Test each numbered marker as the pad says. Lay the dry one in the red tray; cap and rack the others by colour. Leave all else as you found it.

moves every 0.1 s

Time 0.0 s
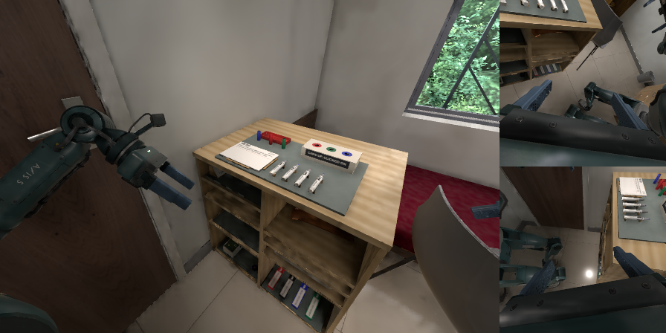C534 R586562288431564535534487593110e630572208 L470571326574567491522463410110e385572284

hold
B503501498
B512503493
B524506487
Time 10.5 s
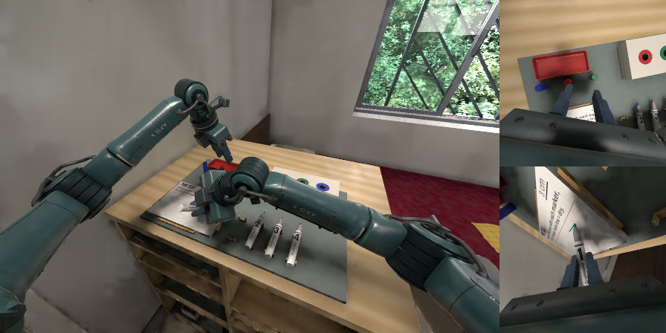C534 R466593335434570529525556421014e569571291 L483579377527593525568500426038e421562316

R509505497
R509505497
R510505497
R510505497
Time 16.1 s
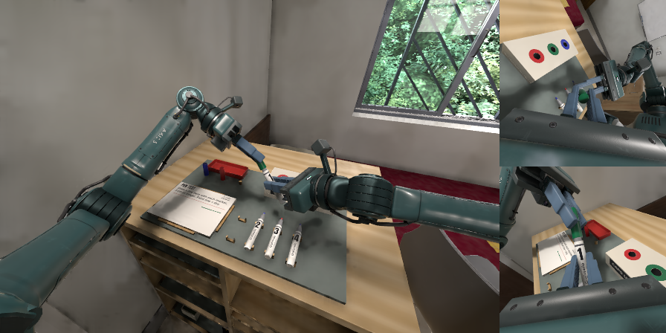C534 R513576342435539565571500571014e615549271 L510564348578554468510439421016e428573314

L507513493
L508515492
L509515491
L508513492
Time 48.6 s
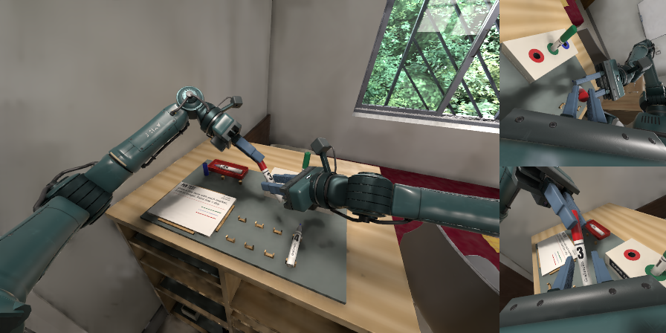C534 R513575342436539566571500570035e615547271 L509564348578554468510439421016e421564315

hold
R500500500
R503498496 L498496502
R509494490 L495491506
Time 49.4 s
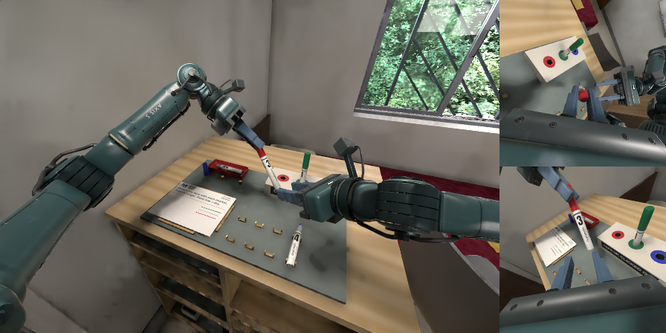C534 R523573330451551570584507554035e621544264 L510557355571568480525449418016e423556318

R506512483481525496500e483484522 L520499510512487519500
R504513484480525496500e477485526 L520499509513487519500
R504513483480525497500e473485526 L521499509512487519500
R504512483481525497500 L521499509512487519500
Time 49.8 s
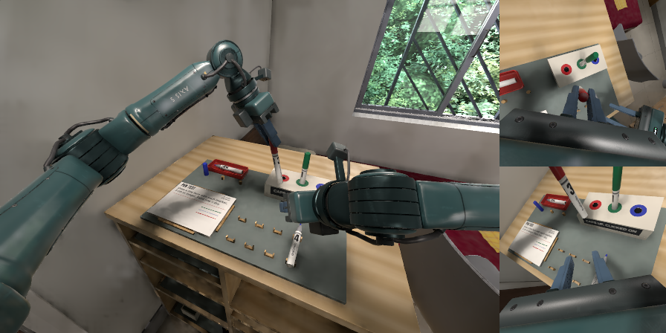C534 R524578322480573565598513516035e611537274 L519557358549587507553476418016e432545321

R503512482481525496500 L520500511511489518500
R503512481481525496500 L518502514509490515500
R503515482481525496500 L515505517507493510500
R504519484481525496500 L512508518504496506500
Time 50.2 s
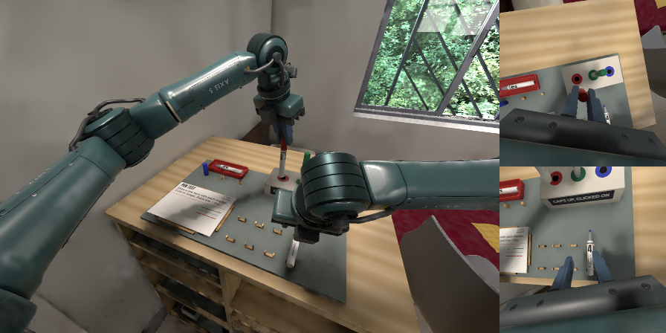C534 R526585314507590543597505475035e599535284 L527559365529593523566499424016e447535322

R504522489485519497500 L510509518502498503500
R504522497492510499500 L508508515
R502516502 L505506509
R501507502500501500500 L501503504
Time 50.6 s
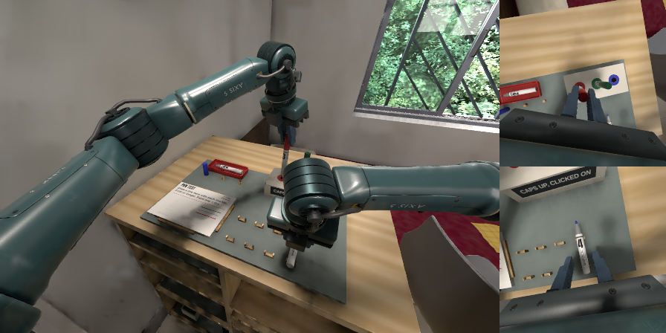C534 R527592313514594532592500461035e594539287 L530562370527593525567501425016e453535321

hold
hold
hold
L501504499
L502508498
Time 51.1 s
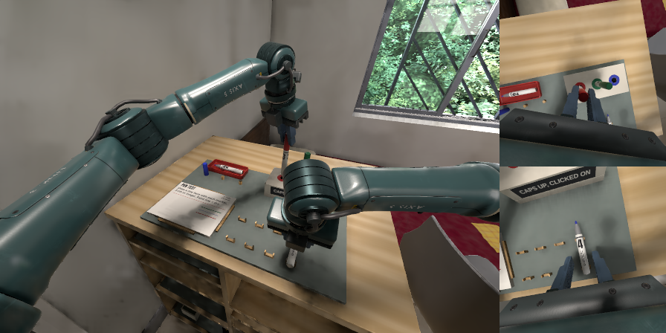C534 R527592313514594532592500461035e595539287 L530563370527593525566500425016e453536321

L501509499
L500507500
L500507500
L500507500
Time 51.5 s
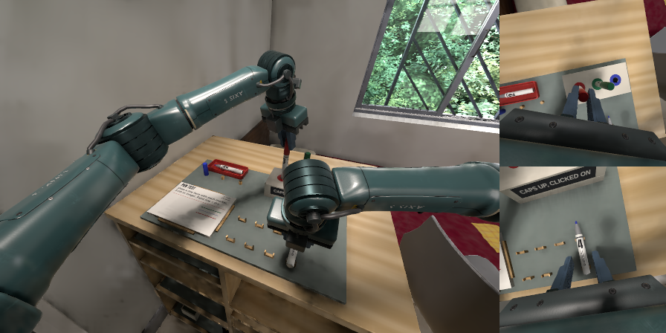C534 R527592313514594532592500461035e595539287 L530566370527593525566501425016e453538322

hold
L500501500500500499500
hold
hold
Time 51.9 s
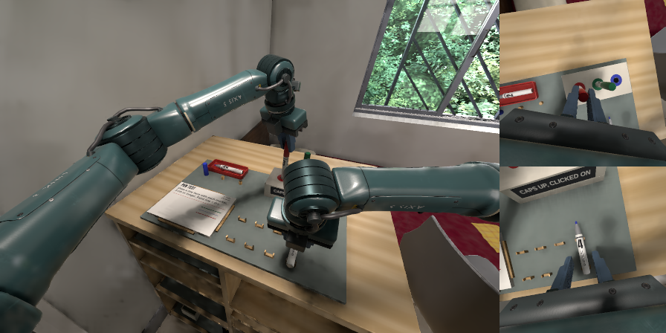C534 R527592313514594532592500461035e595539287 L530567370528593525566500425016e452538322

R500508504 L500504500
R501517507 L500509500
R502521507499500500500 L500512501
R502521507 L500512500501500501500
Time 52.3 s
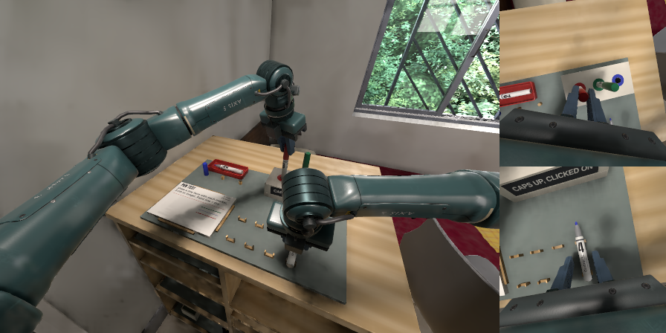C534 R528598315514594531592500461035e595542287 L530570370528593525566500425016e451540322

R502518507 L500510500
R502514505500500500465 L499506500500500500522
L499502500
R500502500
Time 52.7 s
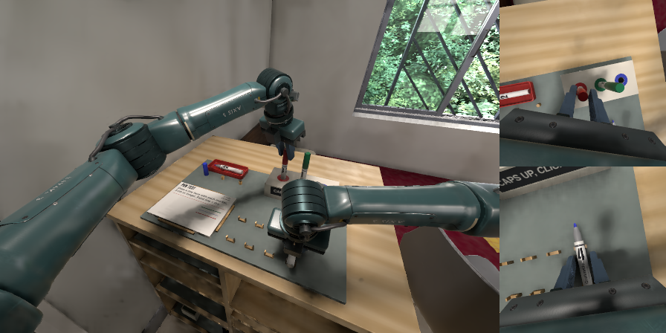C534 R528604317514594531592499460023e595546287 L530573370527593525566501425028e451542322

R500501500
hold
hold
R500499500 L500499500
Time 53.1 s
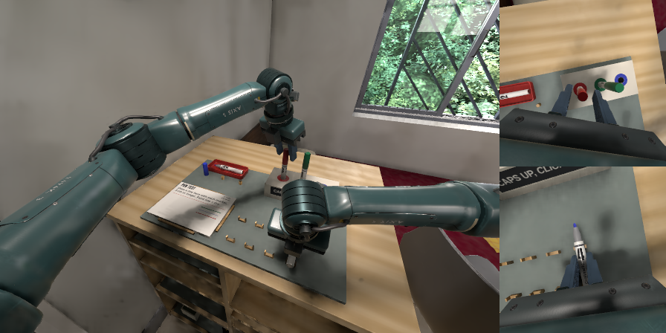C534 R529604317514594531592499460014e595546287 L530573370527593525566501425038e451542322

R499492500e500492500 L500492500e500499499
R497482501500500501500 L499482500e501492499
R485475502499503506500 L490474500500498500500
R472473505498506511500 L479472500500495500500
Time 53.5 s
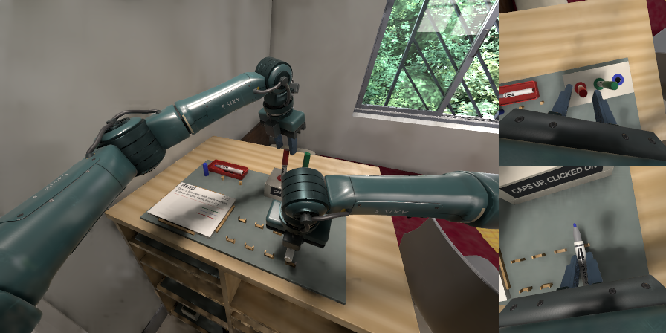C534 R526598317511595530591503459014e594542287 L528567370527593526567501426038e450539322

R457481507496508517500 L463485502500492500500
R447490509495509521500 L452499504500491500500
R443495510495510522500 L448511509499493500500
R442494511496511523500 L449515513499495500500
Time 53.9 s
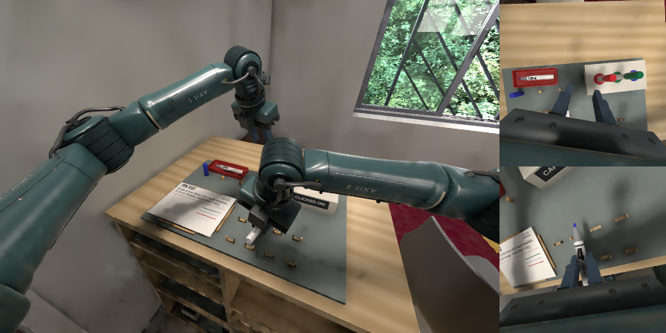C534 R504592321487596524580525446014e584546292 L509565372524593528575501434038e435539321

R443493511496511523500 L451517514500496500500
R443493511495511523500 L452518515500496500500
R443493511495511523500 L452518516500497500500
R443493511496511523500 L452518516500497500500
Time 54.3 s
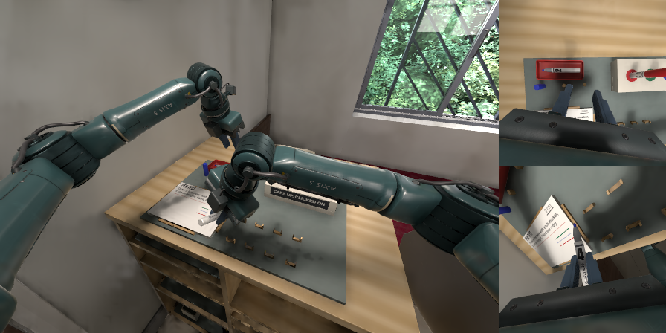C534 R478589326458588521557544431014e573554294 L487572379523593530579500439038e419545317

R444492511496511522500 L451519515500497500500
R447493511496510521500 L452519515500497500500
R458500509497508518500 L456521514500497500500
R471507506498506513500 L463522512500497500500
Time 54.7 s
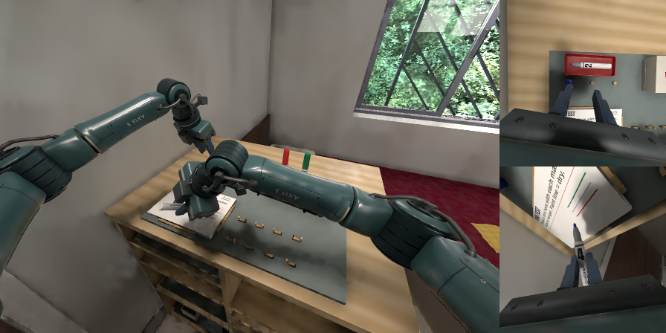C534 R456587331437574524531553421014e561563294 L466581386522593531582500443038e409549312

R484513504499503507500 L477520508
R494515502500501502500 L490517504
R500510500e502504499 L498510501
Re502499501
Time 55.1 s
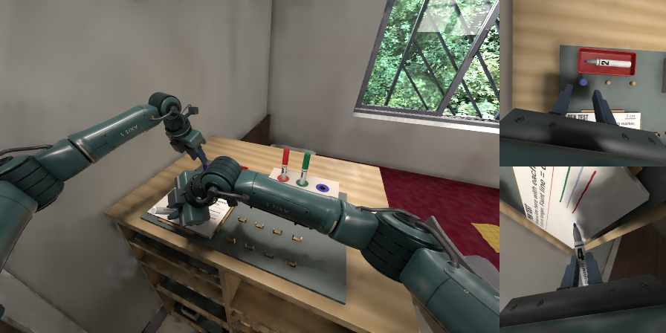C534 R452592332433570525525554420014e558567293 L460588388521593531583500444038e406551311

hold
R500500500 L500499500
hold
R502503499501501500500
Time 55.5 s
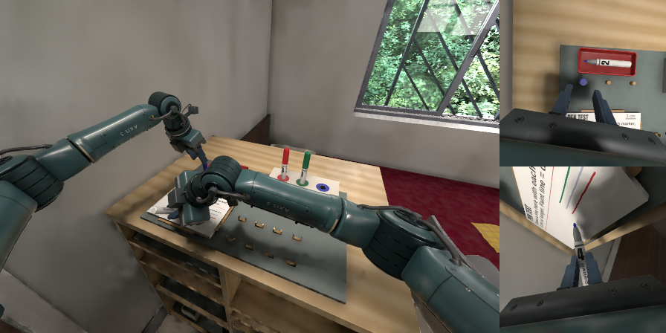C534 R452591332433570525526554420014e559566293 L460588388521593531583500444038e406551311

R505506498
R506506498
R505505499
R504504498
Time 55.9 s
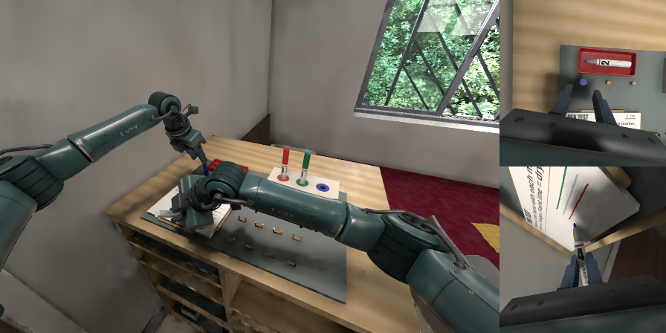C534 R454593331433569527525555420014e561568293 L460588388521593531583500444038e406551311

R506505498
R508505498
R509505497
R509505497
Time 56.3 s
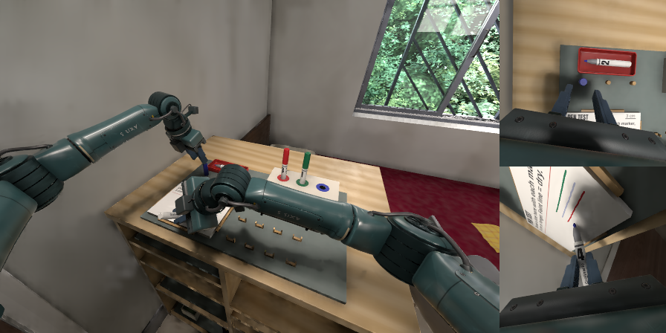C534 R456593330432568528525556421014e564569292 L460588388521593531583500444038e406551311

R509505497
R510505497
R510505497
R510505496
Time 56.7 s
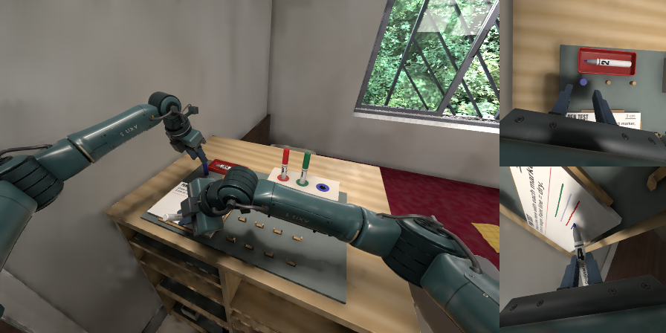C534 R459593329432568528525556421014e567569292 L460588388521593531583500444038e406551311

R509505496
R509505497
R509505497
R510505497
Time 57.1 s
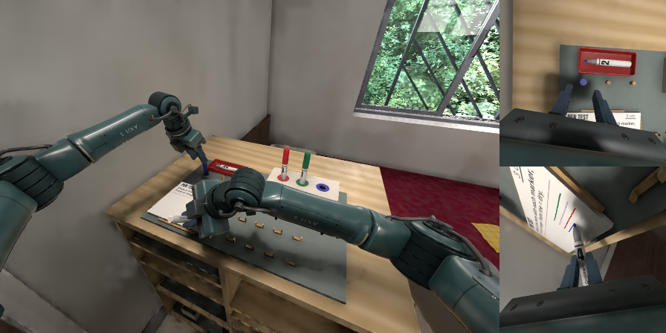C534 R462593327432568528525556421014e570570291 L460588388521593531583500444038e406551311

R510505497
R510505497
R509505496
R509504497
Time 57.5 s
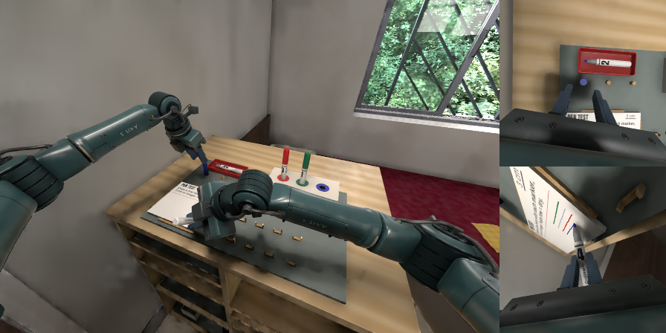C534 R466593326432568528525556421014e574570290 L460588388521593531583500444038e406551311

R509503497
R509500497
R509497496
R510492496e511494499
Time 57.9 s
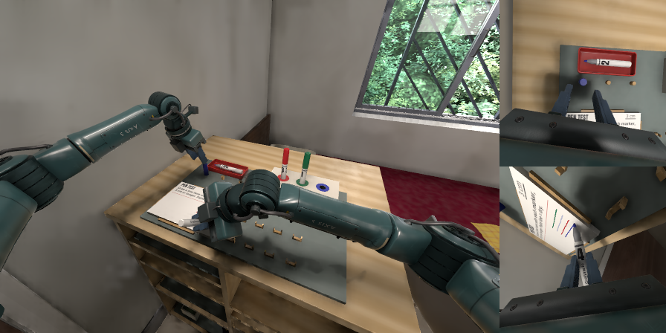C534 R469593324433570527525555420014e577570289 L460588388521593531583500444038e406551311

R511489495e512492499
R511491495
R509494496
hold
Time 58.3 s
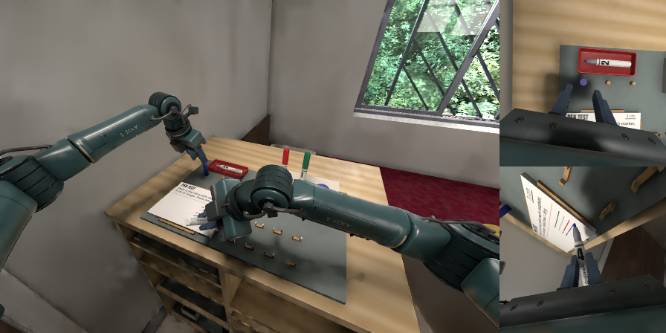C534 R474590322433570527525554420014e581568289 L460588388521593531583500444038e406551311

R501499499
hold
hold
R504498502504498498500 L502509504
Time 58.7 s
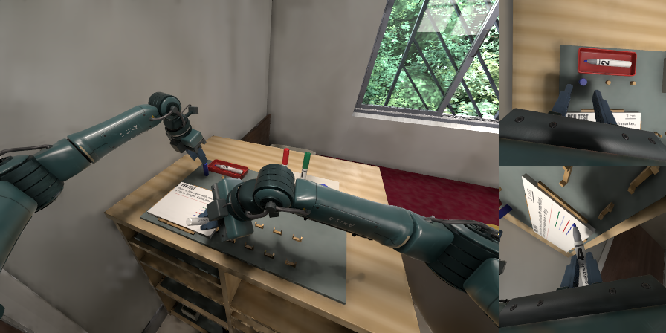C534 R474589322433570527525555420014e582568289 L460588388521593531583500444038e406551311

R508496503509494495500 L505518507
R514494505514491492500 L506521508
R518491506518489490500 L506520508
R519490506520487489500 L505518507
